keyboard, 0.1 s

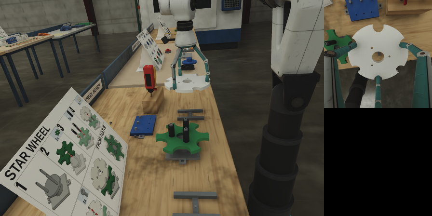R 76 327 871, 0 100 0, 69 0 73, 144, tips 0 -77 199, 68 40 200, -68 40 200. Base. Camera 515, -4 45 89, 100 9 0

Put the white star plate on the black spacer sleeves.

> a5 f3 s26 e3 x15
